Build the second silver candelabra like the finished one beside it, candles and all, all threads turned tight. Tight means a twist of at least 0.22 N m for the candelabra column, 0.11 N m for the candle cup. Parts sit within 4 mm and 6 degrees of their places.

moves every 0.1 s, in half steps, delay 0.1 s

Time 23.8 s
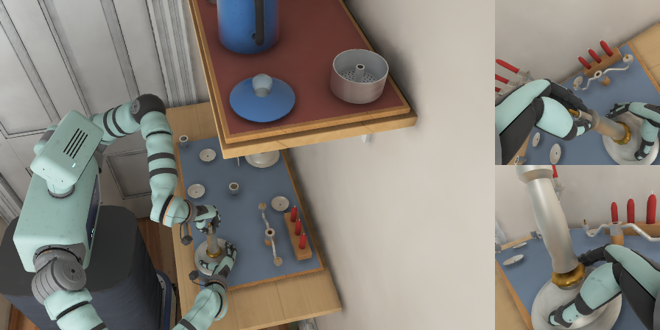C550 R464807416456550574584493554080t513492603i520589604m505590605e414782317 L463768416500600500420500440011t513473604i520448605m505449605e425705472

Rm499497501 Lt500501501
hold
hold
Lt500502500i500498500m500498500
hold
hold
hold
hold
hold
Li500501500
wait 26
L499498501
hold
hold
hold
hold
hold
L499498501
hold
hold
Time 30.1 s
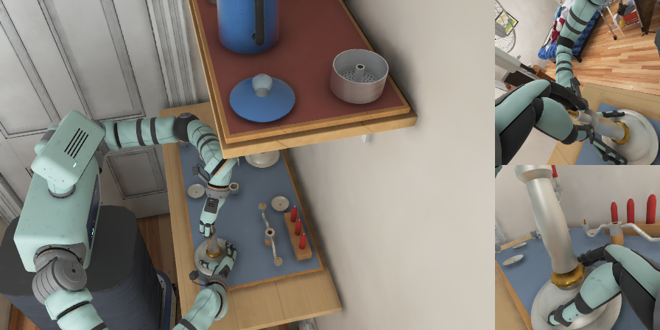C550 R464807416456550574584493554080t514492603i520589604m506589605e414782317 L464769416500600500546500589029t513481604i520440605m505439605e444750495

L497498500500554500500
L499496501501508499500
Rt496502500m498497501 L499498504501460499500
Rm498497501 L497500506500424500500
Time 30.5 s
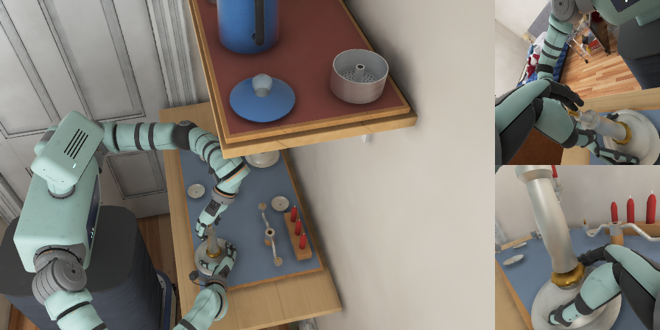C550 R464807416456550574584493554080t513493603i520589604m506590605e414782317 L464769416500600500555500584040t512487604i520434605m505434605e444750492

L497500503500410500500
L499500501500406500500
L497500500499406499500
L496500502499406499500e490464534
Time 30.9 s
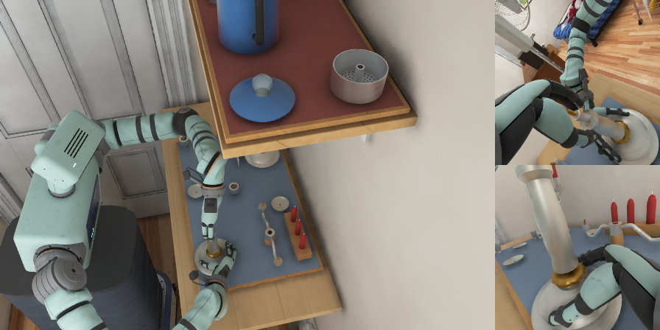C550 R464807416456550574584493554080t513492603i520589604m505590605e414782317 L464769416500600501487499599040t512487604i520434605m505434605e442747506

L497500503499406501500
L499498501499406501500
Rt497502500 L497500500500404500500
L497500500500404500500
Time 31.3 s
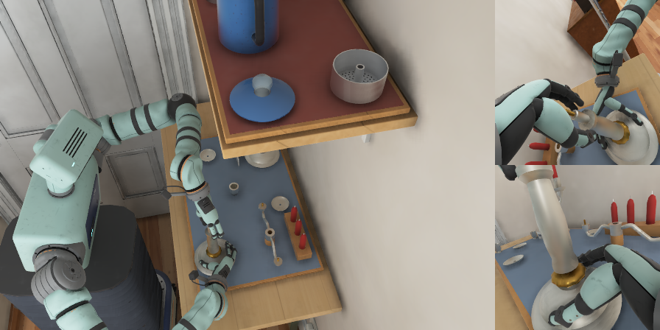C550 R464807416456550575584493554080t513492603i520589604m505589605e414782317 L464770416500600501424499565040t512487604i520434605m505434605e440733506

Rm499498501 L499498501499404499500
L499498501500404500500
L499498501500404500500
Rm499497500 L497500500500406500500t500497500i500503500m500502500
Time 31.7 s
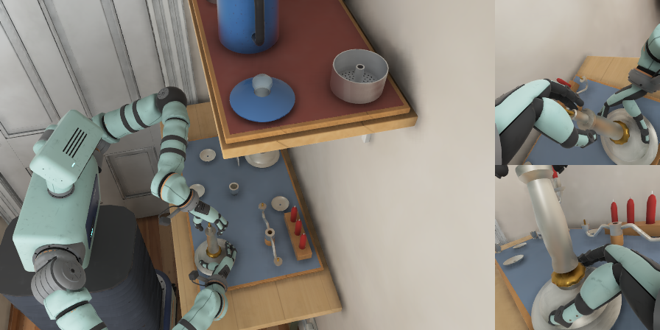C550 R464807416456550575584493554080t513493603i520589604m505590606e414782317 L464771416500600500400500498040t512487604i520434605m505434605e434715490

L497500500500404500500t500495500i500505500m500504500
L497498500501410499500e462470406
L497498500501448499500t500496500i500505500m500504500
R499500501 L499500501500494500500t500497500i500504500m500504500
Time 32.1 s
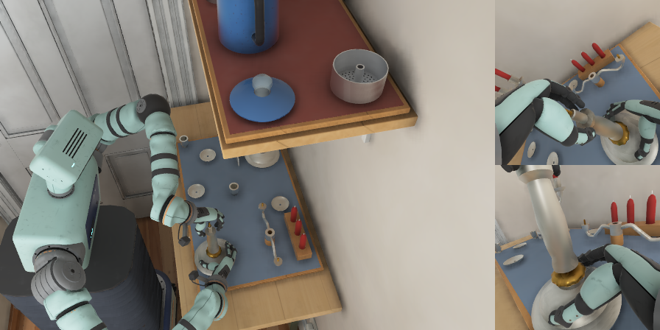C550 R464807416456550575584493554080t513493603i520589604m505590605e414782318 L464771416501600500418501443031t513482604i520440605m505438605e427707473

L499500504499544501500t500497500i500504500m500504500
L497502503499584501500t500497500m500504500
L496502502500602500500t500498500i500501500m500499500
L496500502500608500500t500494499i499503499m500501499
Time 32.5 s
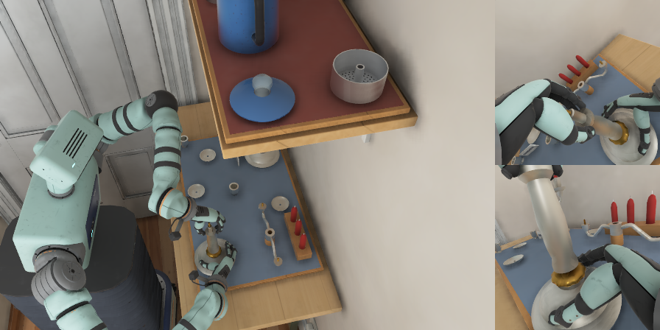C550 R464807416456550574584493554080t513493603i520589604m505590605e414782317 L464772416500600500400500492028t513481604i520441605m505441605e434715488

L497500500499608501500t500490498i499505499m500503499
L499500501499608501500t500491498
L499500504500610500500t500491498i499506499m500506499
L500502503499608501500
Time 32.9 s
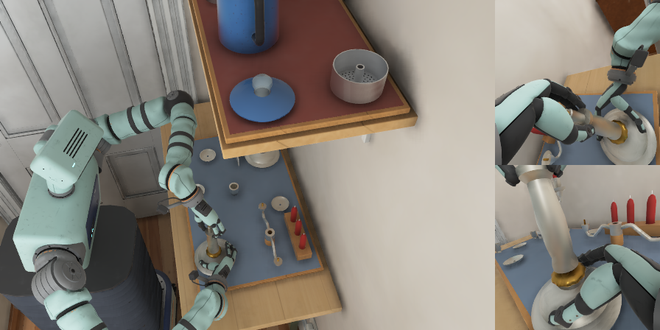C550 R464807416456550574584493554080t513493603i520589604m505590605e414782317 L463772416500600501427499569026t514480604i520442605m505440605e440735506

L501502501499608501500t499491498
L500502503499608501500e512580487
L501504501499610501500
Rm499497501 L501502501499610501500t498493498i500504499m500503499
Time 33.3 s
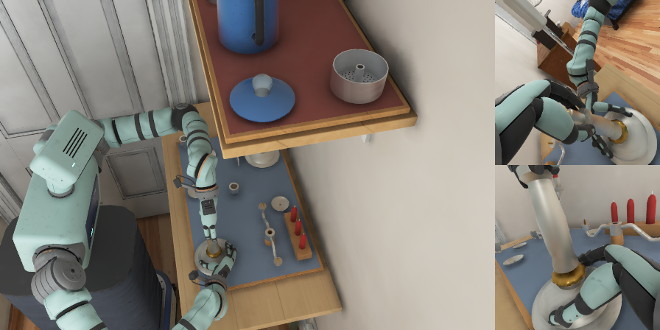C550 R464807416456550574584493554080t513493603i520589604m505590605e414782317 L464772416501600501502499600026t515480604i520442605m505441605e443750504

L500502500500608503500t499498500i500501500m500501500
L500502500500602503500t500501500i500499500m500499500
L500502500499562501500t500501500m500499500
L499500499500512500500t500502500i500499500m500498500
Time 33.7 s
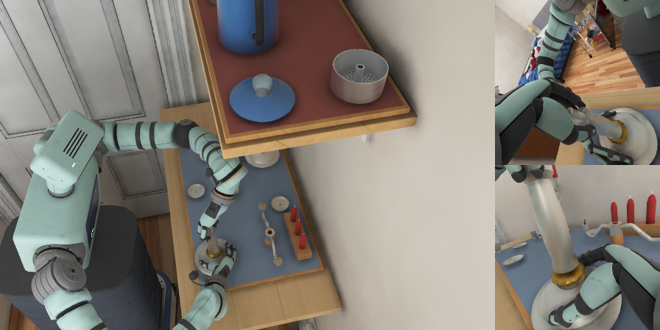C550 R464807416456550575584493554080t513493603i520589604m506590605e414782317 L464773416500600500564501577029t515482604i520440605m505440605e444751490

L497496503501456499500t500502500i500498500m500497500
L496496504500414500500t499505500i500494500m500495500
L496498504500398500500
L496498502500392500500t498503500m500497500
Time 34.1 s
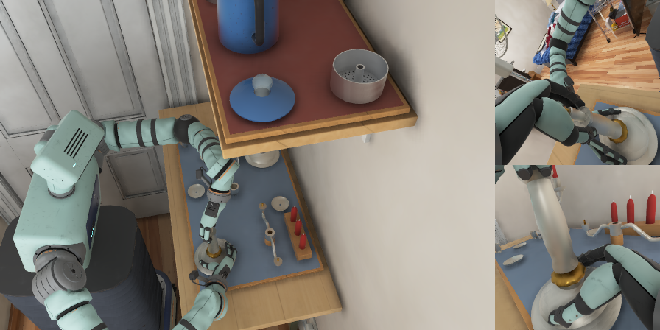C550 R464807416456550574584493554080t513493603i520589604m506590605e414782317 L464773417500600501516499599037t514486604i520436605m505436605e443751502

L496496499497392500500
L497496500497392500500e489444523
L497496500499392501500
L497496500500392500500
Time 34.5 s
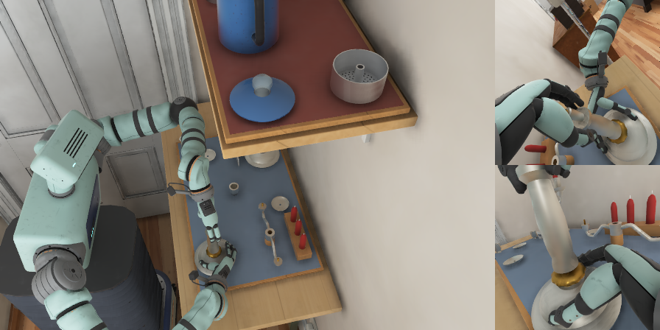C550 R464807416456550575584493554080t513493603i520589604m506590605e414782317 L464773416500600501438499578040t513487604i520434605m505435605e441738508

Rm498497500 L497496500500392500500
L499496501499390499500
L499496501500390500500
L499496499500390500500t500497500i500503500m500502500
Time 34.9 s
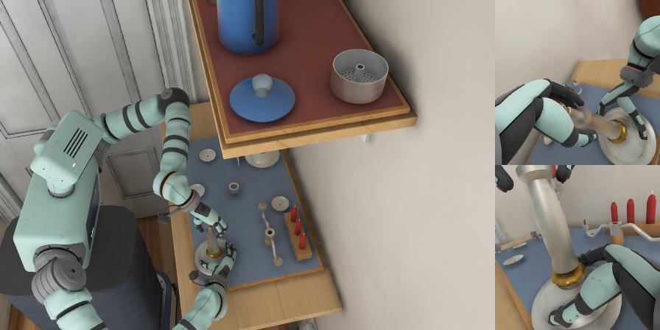C550 R464807416456550574584493554080t513493603i520589604m505590605e414782317 L464773416499600500400499507040t513487604i520434605m505435605e436718492

L499496499501390499500t500494500i500505500m500505500
L497496500501398499500i500505500
L497496500500438500500t500496500i500505500m500505500
L497496500500480500500t500496500i500505500m500504500
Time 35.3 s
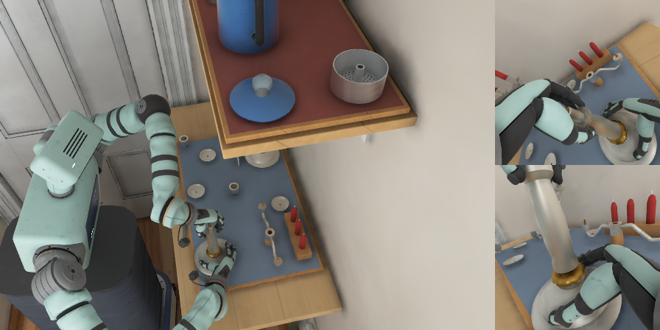C550 R464807416456550575584493554080t513493603i520589604m505590605e414782317 L464773416500600500418500442029t513481604i520440605m505439605e427707472

Rm499496501 Lt500499500i500501500m500501500
Lt500496499i500502499m500502499
Lt500492498i499503499m500503499
Li499504499
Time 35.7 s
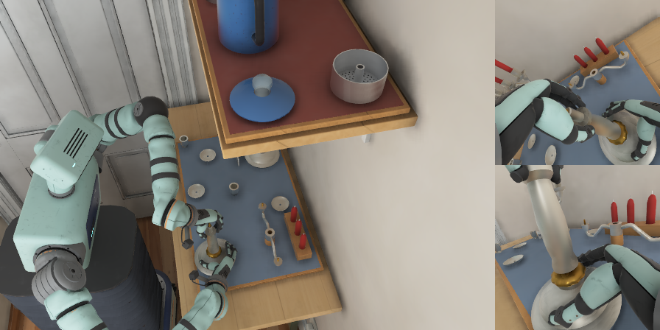C550 R464807416456550575584493554080t513493603i520589604m505590605e414782317 L464773416500600500419500441027t513479604i520441605m505440605e426707472

Lt500492499i499505499m500505499
L496498502t500493499
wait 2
Lt500492498i499506499m500506498
L497498503500518500500
L497498503501556501500e534528557
L497498503499584501500
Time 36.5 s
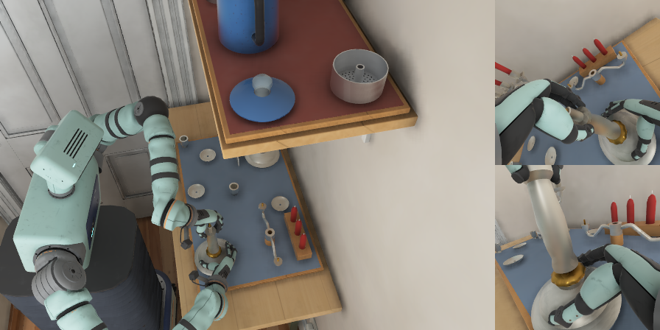C550 R464807416456550575584493554080t513493603i520589604m505590605e414782317 L464773416500600501413500451026t513479604i520441605m505440605e429709477

L497498503499594501500
L497498503500594500500
L499498501500594500500
L499498501499596501500
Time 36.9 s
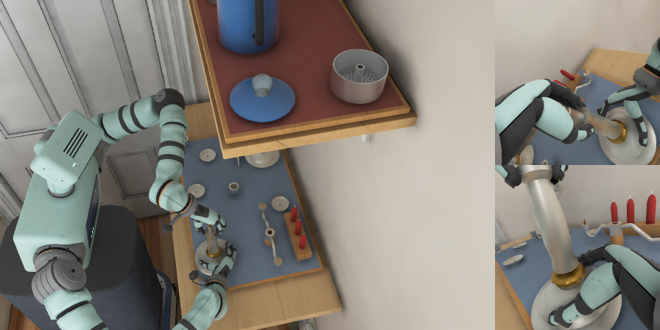C550 R464807416456550574584493554080t513492603i520589604m505589605e414782317 L464773416500600501402500520026t513479604i520441605m505440605e438723497

Rm498497501 L497498503499596501500
L497498503499594499500
L499498501499596499500
L500498503500596500500
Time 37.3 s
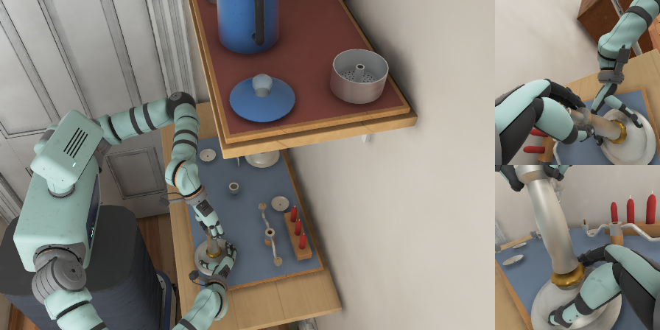C550 R464807416456550575584493554080t513492603i520589604m505590605e414782317 L463773416500600500440500580026t513480604i520442605m505441605e441740508

L500498500500596500500e511566483
L500498500500596500500
Rm499497501 L499498501500596500500
L499500501500596500500t499494499i500502500m500502500
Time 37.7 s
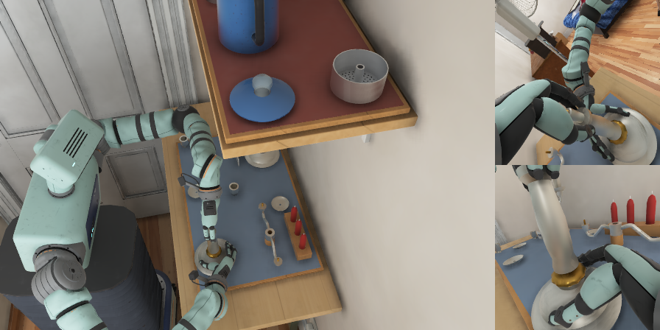C550 R464807416456550575584493554080t513493603i520589604m505590605e414782317 L464773416500600500509500600026t514480604i520442605m505441605e443751502

L499498499501596499500t500499500i500501500m500501500
L499498499501576499500t500501500i500499500m500499500
L497498500501536499500t499502500i500499500m500498500
Rm499497500 L496498502501488499500t499502500i500498500m500497500
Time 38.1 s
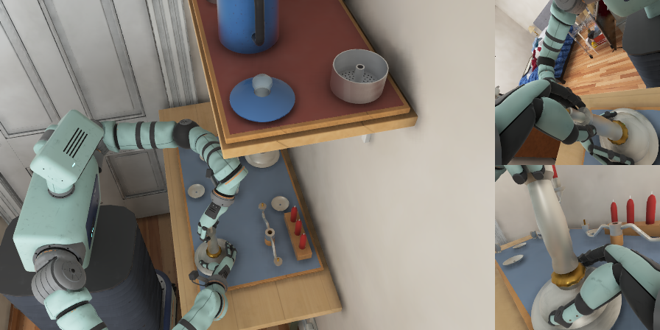C550 R464807416456550575584493554080t513493603i520589604m505590606e414782317 L464773416499600499564501577029t515482605i520441605m505441605e444751490

L497498503501440499500t499502500i500497500m500497500
L499498504501408499500t499504500i500494500m500496500
L497498503501394499500m500496500
L496498502500392500500t499502500
